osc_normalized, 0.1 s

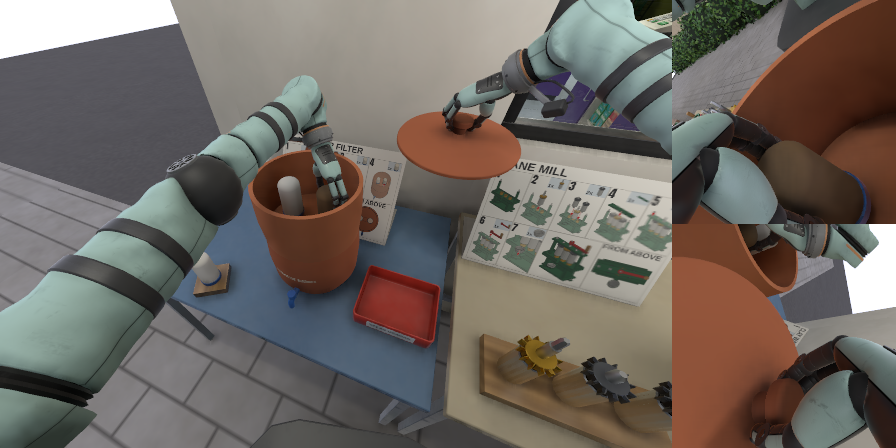R 692 -181 418, 43 -7 -90, 15 99 0, 23, tips 14 20 104, 18 56 105, 3 54 105. L 579 87 293, -1 -1 -100, 76 65 -1, 52, tips 13 -7 104, 17 -72 105, 3 -72 105. Base. Head 8 38. Camera 158 9 653, 68 10 -72, 13 -99 -2

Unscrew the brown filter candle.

[0.000, 0.002, 0.000, 0.000, 0.000, 0.000, 0.82, 0.000, 0.000, 0.000, 0.000, 0.000, 0.000, 0.000, 0.000, 0.000, -0.002, 0.005, 0.000, 0.002, -0.004, 0.005, -0.15, 0.000, -0.010, 0.000, 0.000, -0.014, 0.000, 0.000, 0.017, 0.000, 0.000, 0.000, 0.000, 0.000, 0.000]
